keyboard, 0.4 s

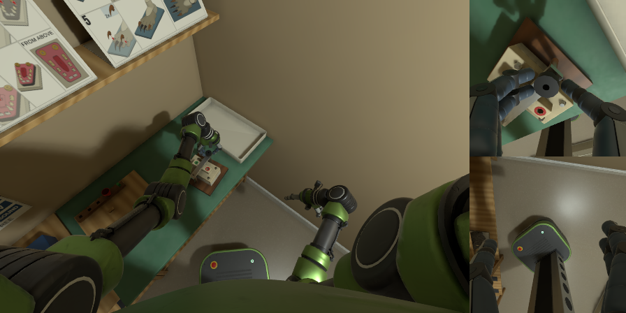R 303 863 254, 3 100 6, 89 0 -46, 126, tips 0 -75 146, 12 74 147, -12 74 147. L -131 840 518, -16 99 -2, 98 17 10, 33, tips 0 26 145, 12 -24 147, -12 -24 146. Base. Camera 970, 0 86 51, 100 0 0

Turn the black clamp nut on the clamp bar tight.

L> a2 w1 q45 x1
